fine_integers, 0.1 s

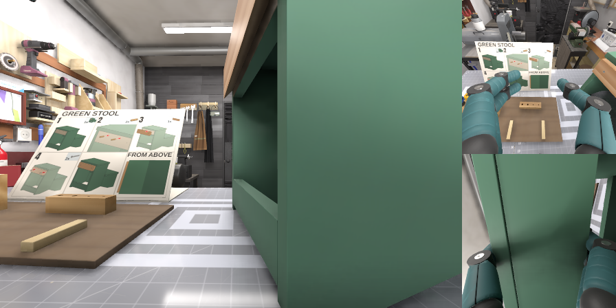R 534 15 1232, -37 93 0, 0 0 -100, 94, tips 0 -58 149, 12 48 145, -12 58 149. L 330 390 1329, 86 30 -42, 33 -94 -1, 59, tips 0 38 145, 12 -37 147, -12 -37 146. Base. Head 25 0. Camera 188 38 1080, 91 42 0, 42 -91 0
53444,1451,123244,-15495,-2942,2926,9396,0,-5794,14863,1151,4846,14537,-1152,5777,14858,33001,38971,132891,-24655,-4105,-15722,5867,0,3840,14506,1151,-3732,14658,-1151,-3741,14638,0,0,0,4376,3

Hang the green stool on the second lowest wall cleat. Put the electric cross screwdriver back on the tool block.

53458,1678,124308,-15377,-2843,2879,7924,0,-2498,14966,1152,2278,14544,-1151,3464,15276,32974,39039,132876,-24653,-4108,-15724,5887,0,3862,14507,1151,-3819,14662,-1151,-3826,14642,-6,0,-1,4360,9
